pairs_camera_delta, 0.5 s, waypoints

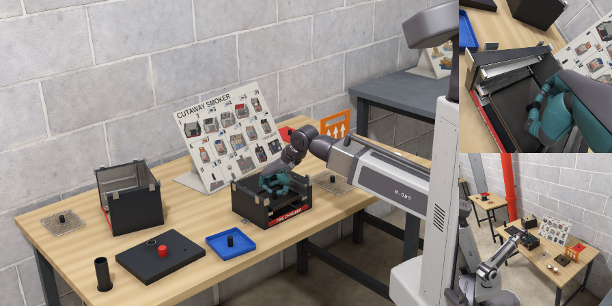R 144 132 1866, 14 89 43, -87 -9 48, 0, tips 18 34 104, 19 60 105, 7 32 70, -8 29 64, -17 31 57. Base. Camera 959, -6 -91 -41

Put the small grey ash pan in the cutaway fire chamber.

position x=+1 y=+12 z=+6 rotation rx=-2.0 ry=-1.1 rz=+2.6 grip=+1 thumb thumb_x=+0 thumb_y=+5 thumb_z=-4 index index_x=+1 index_y=-9 index_z=-5 middle middle_x=+0 middle_y=+0 middle_z=+0 ring ring_x=+0 ring_y=+0 ring_z=-1 little little_x=+1 little_y=+0 little_z=+1 | base forward=+0 left=+0 turn_left=+0.0
